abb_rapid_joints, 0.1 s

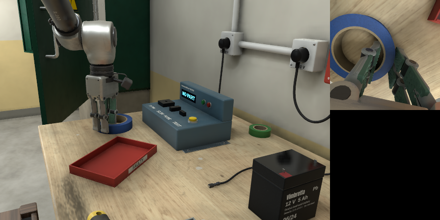R joints -66 43 81 0 56 119, 585 494 26, 0 0 -100, -80 -60 0, 24. Camera 390 -306 336, 42 85 -31, 90 -44 1
MoveAbsJ [-66.4,43.3,80.8,0.3,55.8,119.2], vmax, fine, tool0;
g_MoveTo 24.2;

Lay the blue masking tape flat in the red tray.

MoveAbsJ [-66.4,42.3,80.5,0.3,57.0,119.2], vmax, fine, tool0;
g_MoveTo 0.1;
